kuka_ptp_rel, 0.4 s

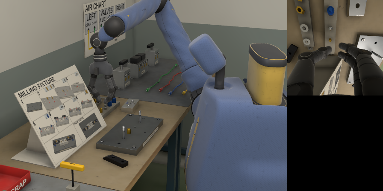R joints 152 34 -121 121 -69 50 11, 553 -142 96, -6 4 -100, -95 30 7, 18, tips 0 -21 176, 15 20 178, -15 20 178. Torso joints 307. Base. Camera 310 1725 766, 3 -94 -33, -100 -4 2

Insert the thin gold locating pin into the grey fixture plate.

PTP_REL {A1 -1.22, A2 -0.05, A3 -1.27, A4 -0.66, A5 -0.32, A6 -1.63, A7 -1.62}
GRIP(18.0)
